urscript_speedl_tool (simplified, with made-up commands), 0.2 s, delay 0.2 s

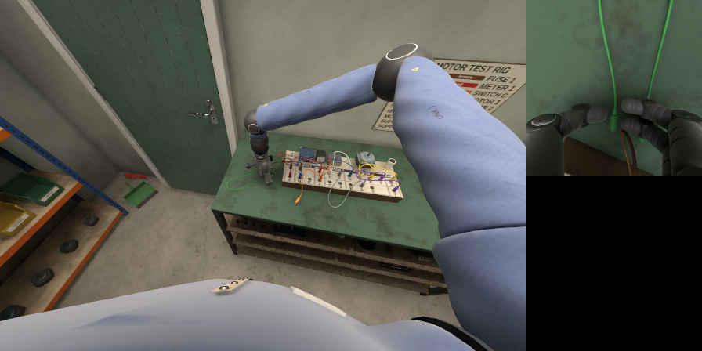R 10 745 567, 11 99 3, -33 0 94, 19, tips 0 -22 159, 15 19 159, -15 20 160. Base. Camera 748, 0 79 62, 100 0 0

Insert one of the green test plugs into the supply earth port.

speedl(in_tool([0.000, 0.000, 0.000, 0.00, 0.00, 0.00]), a=5)
rq_move(242)
set_thumb([0.000, 0.006, 0.000])
set_index([0.000, -0.010, -0.004])
set_middle([0.000, -0.013, -0.002])
set_base([0.000, 0.000, 0.00])
